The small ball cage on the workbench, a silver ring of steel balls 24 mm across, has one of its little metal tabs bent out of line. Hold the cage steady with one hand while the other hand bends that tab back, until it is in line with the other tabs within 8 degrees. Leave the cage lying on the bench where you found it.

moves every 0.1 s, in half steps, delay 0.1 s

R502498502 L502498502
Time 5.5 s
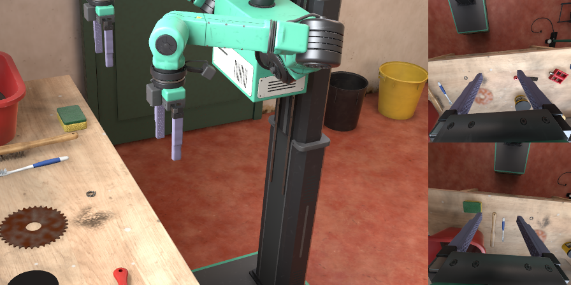C531 R438674634500600500542500409080e457627703 L485679538500600500543500409080e559623552

R502500500500504500500 L508500501
R501504494500508500497 L516504498500502504500
R502508484498516498500 L530508495501506508500
R504512474498526498497 L548514493499510510500
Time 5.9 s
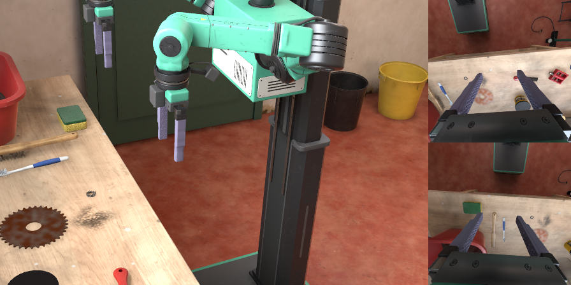C531 R438675633500600500538500408077e457627702 L487679538498600500541501409080e561625551

R505516467498532498500 L557520491499510512500
R505518467496532498500 L559522490501510512500
R503518468496532498497 L556522495501512512500
R501518468496534498500 L552524499499512512500e508668501
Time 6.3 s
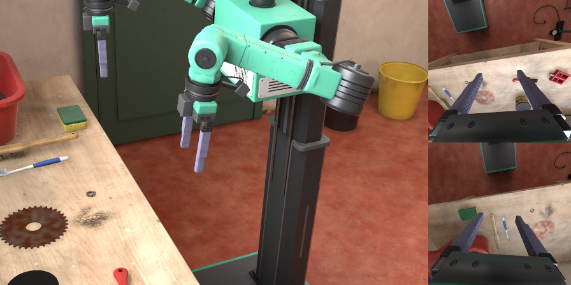C531 R439678626502600498516497401071e456628698 L499684535488599501534505406080e574644547

R501520468496536496497 L554526497499512512500e520614522
R501522468496536496500 L564528494501510510500e546570536
R503522470496536498497 L566528498501512512500e552554543
R505522467496536498500 L564532500499512512500e551552549
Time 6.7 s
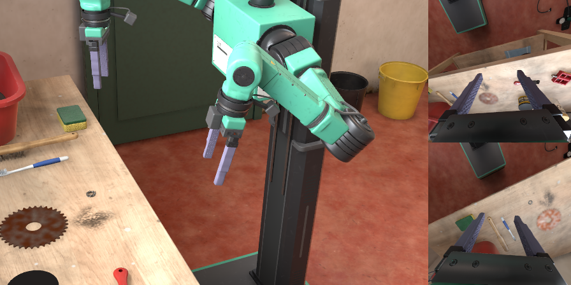C531 R439683618503600495489495401065e455629692 L510690534478597503525509403080e579674551

R503522466496536498497 L557538505499512512500e545550554
R499524468498536498500 L538544517499512512500e545538556
R499526468496538496500 L513546529499512512500e545520552
R501526468496538496500 L481540538501512512500e537498535
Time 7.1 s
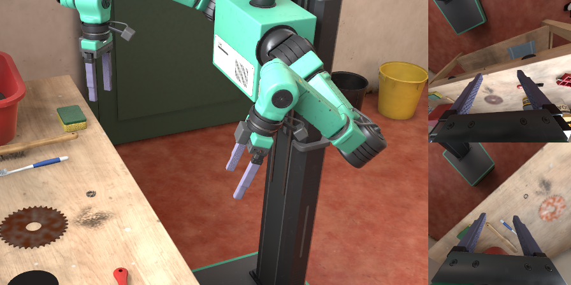C531 R439689610503600493462494408062e455630686 L520699536468594505515510402080e590685563

R501524470496536498495 L458530540501512514500e522492516
R501526470496536498500 L445522539501512514500
R501524472496534498497 L451518531499510514500e486522503
R500516482498524498500 L471512517e447576515
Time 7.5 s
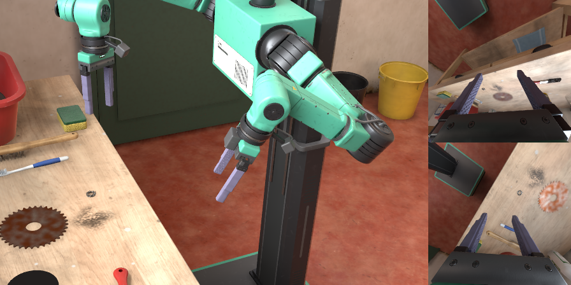C531 R439694603503599489438493422054e455633680 L511705544459591509505512401080e595685567

R501510492498514500500 L477504514501504506500e396614524
R501508494498510500500 L472498519501506506500e397588518
R500506496498510500500 L472498519500506504500e437544510
R501506494498510498500 L479502514500504504500e466520505
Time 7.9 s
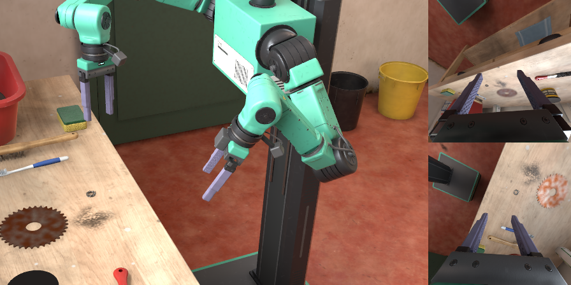C531 R439697600502599488429493430054e455634678 L505707547455589511500512401080e579703572

R503506494498510500500 L485502511500504504500e478514506
R503510492498514500497 L479504514501506506500e477514508
R502518484498524498500 L462508522499508510500e463522518
R500526476498532496496 L445512531499510514500e466524521
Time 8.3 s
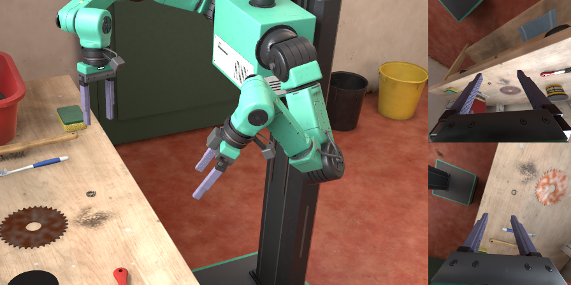C531 R439699598501599486422492438051e455635677 L500708550452587513496513401080e572707573

R500532474498536496500 L435512534499512514500e494506505
R500532474496538498500 L435512534499512514500e519486488
R502532476496538498500 L439512534502512516500e526480481
R504530478496536498495 L441514532502512516500e513488485
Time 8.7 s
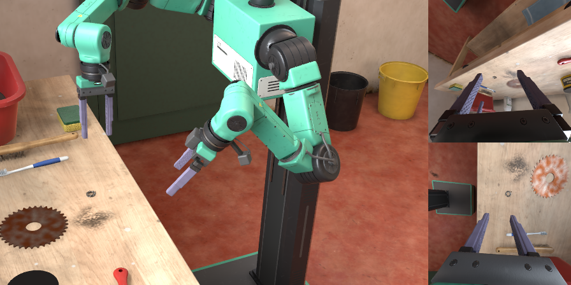C531 R439707591500599484408494461048e456638671 L485711556445581517486511402080e570708575

R502532480496536498500 L439514532500512516500
R500534480496536496500 L437516532500510516500
R498536482496536496500 L437518532502512516500
R500538482496538498500 L439520532502512516500
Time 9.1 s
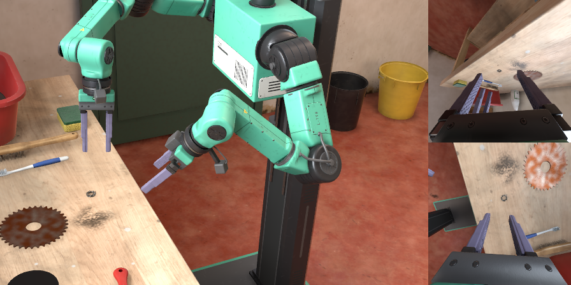C531 R439713587498598483401495484043e457642667 L474714562439576522477510403080e570707573

R500536484496538498500 L441522532500512516500
R503536486496536498500 L443526532500512518500
R501536486496536498500 L447532529502512516500
R501538488498536498500 L450536527502510516500
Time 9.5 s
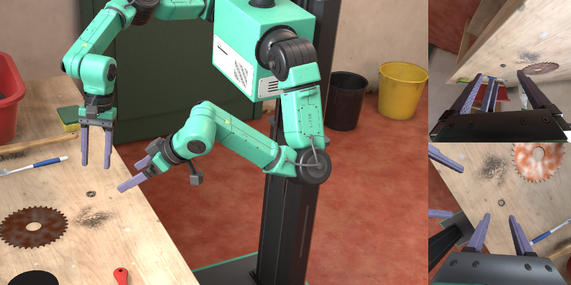C531 R439723582494598481401497516043e459646663 L459720569432567530465507406080e565709574

R499536490498534498500 L458540524500510516500
R499530492496530498500 L468540521499508514500
R502522496496522498500 L481532516501506508500
R502512500498514498500 L493520509501504506500
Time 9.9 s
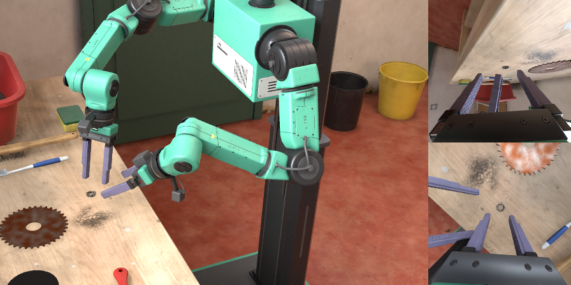C531 R439730580492598481408500539043e461651659 L450729574428560535458504409080e562711577

R502504502500506500500
L500500502
hold
hold
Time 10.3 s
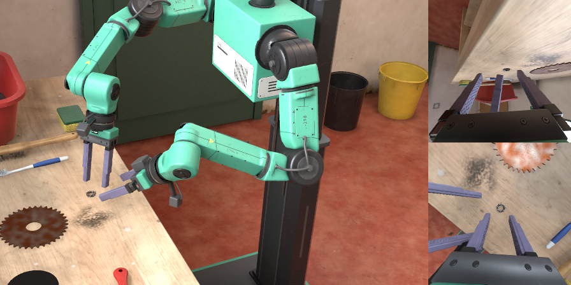C531 R439732579491598481410500543043e461652658 L449731575428558537457503410080e561712578

hold
hold
R501496506 L502496504
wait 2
R502498504 L502498504
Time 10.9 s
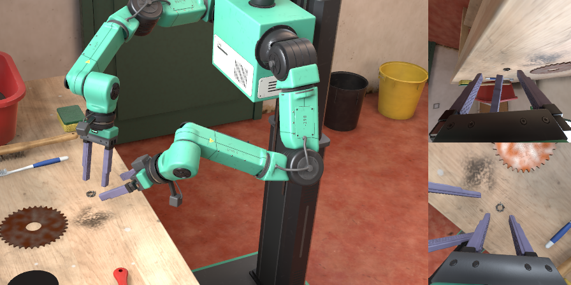C531 R439731580491598481410500543043e461651658 L449731575428559537457503410080e561712578

hold
R502498504500500500496
R502502502 L496500504
R500506500500500500492 L489502507
R500514500 L477506514
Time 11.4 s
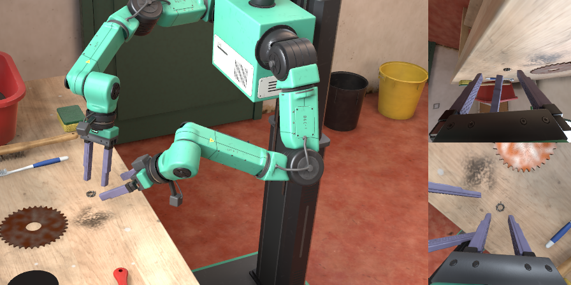C531 R439732580491598482410500543039e461651658 L449731575428559536457503410080e561712578

R500520502 L468512519
R500518504 L462512520
R500514504498500500495 L460512522
R500508502 L468510519
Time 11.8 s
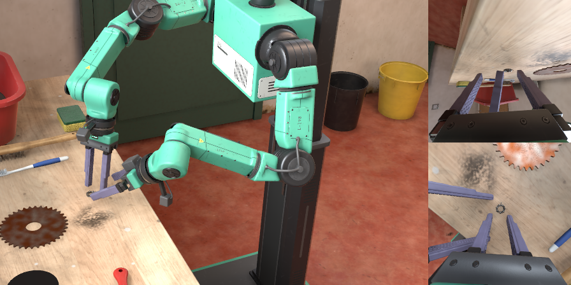C531 R439736580491598482410500543032e461654657 L443733578428559537457503410080e556713579

R500502502500500500495 L479506514
L493502509
hold
L502498504
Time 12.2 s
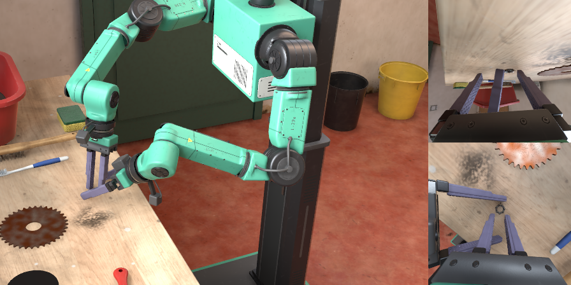C531 R438737580491598481410500543022e462655657 L437735581428559537457503410080e551713580

R502498502500500500492
hold
R502498504
hold
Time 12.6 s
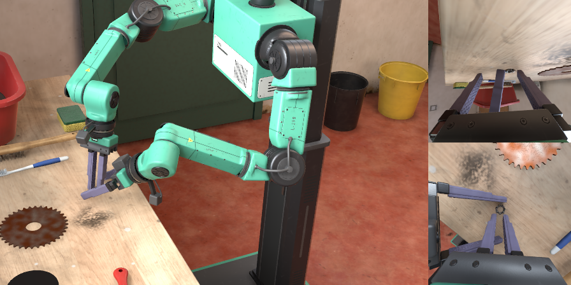C531 R438737579491598482410500543014e462655657 L437735581428559537457503410080e551713580

hold
R500498502 L502498504
R500500500
L502500504
R502500500 L503500506
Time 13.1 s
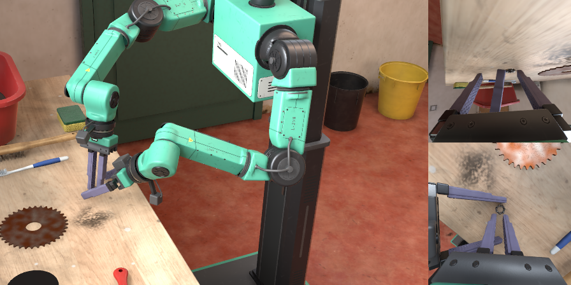C531 R438737579491598482410500543014e462655657 L438735581428559536457503410080e552713580

R500500498 L505500508
R500502496 L505500510
R497502492 L505502512
R495502490 L505502516
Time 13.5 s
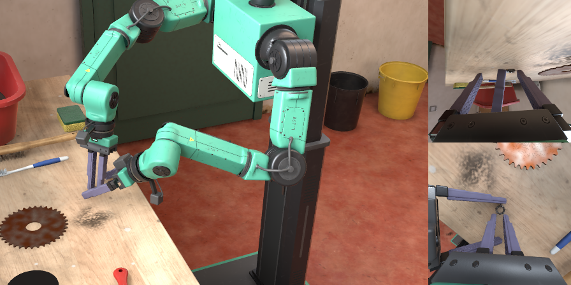C531 R439737579492598482410500543015e462656656 L438735582427559536457502410080e552713580

R495500488496500502500 L506504518
R493500487 L508506519
Re504518496 L508508521
R491500485 L508508523e499506512
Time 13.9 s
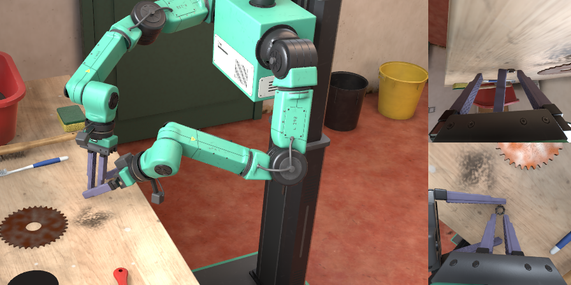C531 R439737579492598484410500543015e463657655 L438735582426558534459500409080e553714581

L508508525e499508510
R500498502500500500500 L500498500500500500500e498498498
hold
L502498498
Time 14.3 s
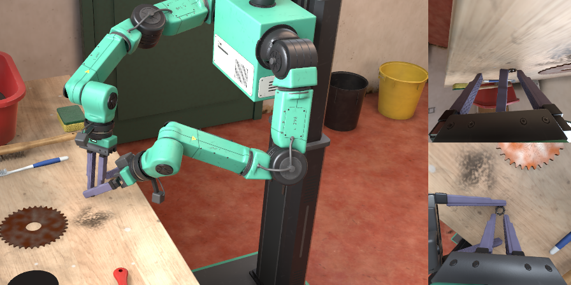C531 R439737579493599485409500542015e463659655 L438735582426558533459499409080e553714582

hold
R502498502
R502498502498500500515
R500500502496500502500 L500500504502502498500
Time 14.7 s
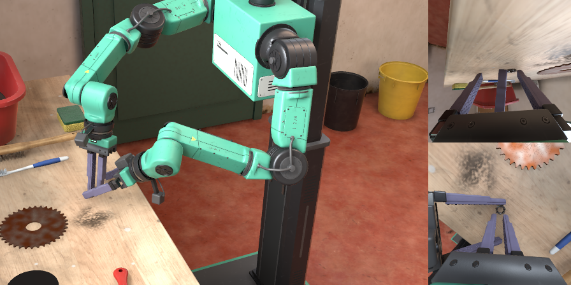C531 R439737579493599485409500542014e463658655 L438735582426558533459500409080e553714582

R500500502492500505500 L499500506504504496500
L498498500504504496500
L495498494
L495498494
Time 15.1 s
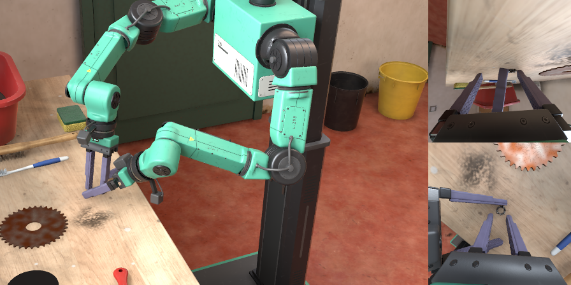C531 R439737579491598481409500542029e462657657 L438735582428559536457503410080e552713581

hold
hold
R498492504500500500506 L508490499
R501478506500500500509 L518482494
